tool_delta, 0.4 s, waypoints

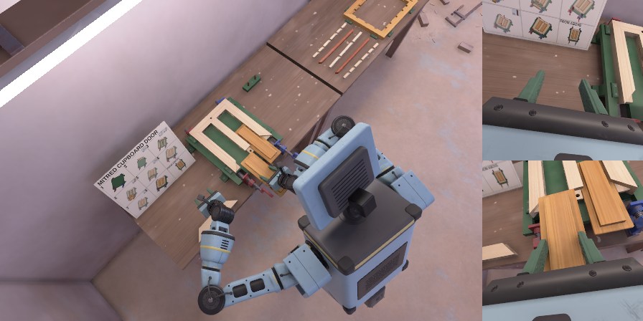R 76 1401 486, -56 66 51, 67 -1 74, 54. L -217 1355 361, -50 67 54, 73 0 68, 62. Base. Camera 2360, -3 93 37, 100 3 0

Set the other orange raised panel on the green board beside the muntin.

R476499522500498500488 L500500500
